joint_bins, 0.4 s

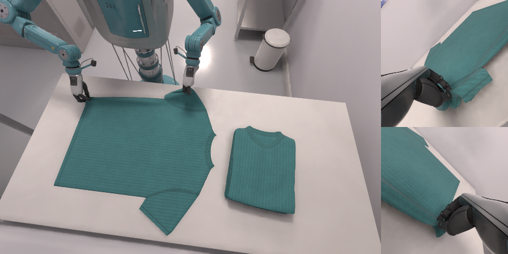R joints 57 49 -88 116 18 -68 82, 435 -188 44, -1 0 -100, 100 0 -1, 0, tips 14 42 123, 23 52 125, 4 54 124. L joints -17 30 8 134 23 -74 15, 348 320 79, 0 0 -100, -100 1 0, 0, tips 18 -45 123, 25 -56 125, 4 -51 124. Torso joints 355. Base. Camera 884 389 860, -39 -4 -92, -12 99 1

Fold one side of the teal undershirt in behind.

139 125 130 120 151 129 117 0 128 128 128 128 128 128 128 128 128 176 138 117 118 142 91 135 0 128 128 128 128 128 128 128 128 128 128 128 128 128
